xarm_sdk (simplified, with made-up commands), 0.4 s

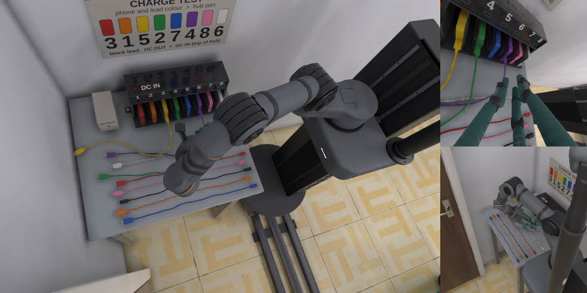R 452 -107 99, -49 -65 -58, -35 -46 82, 23. Base. Camera 678 267 960, -27 -32 -91, -94 30 17
arm.set_servo_cartesian([452.2, -106.7, 98.7, 125.3, -0.2, -37.3])
arm.set_gripper_position(153)
base.move(0.0, 0.0, 0.0)

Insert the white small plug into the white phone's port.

arm.set_servo_cartesian([412.1, -82.9, 101.4, 125.1, 0.1, -54.9])
base.move(0.0, 0.1, 0.0)
